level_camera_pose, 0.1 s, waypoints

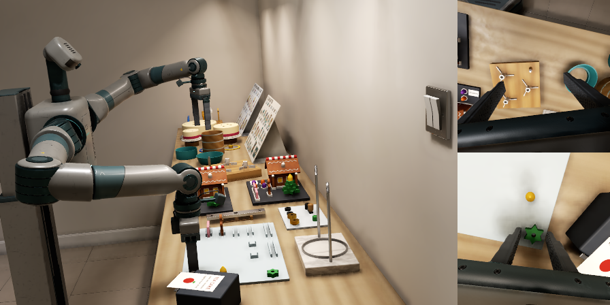R -140 617 1266, -1 100 0, 10 0 -99, 55. L -151 417 2322, 0 100 0, -40 0 92, 128. Base. Camera 643, -2 23 97, 100 8 0
R465654567499600500510500401055 L462604830500600500460500592128 B500500500

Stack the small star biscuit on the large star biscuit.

R465656567500600500510500401055 L462604831500600500461500592128
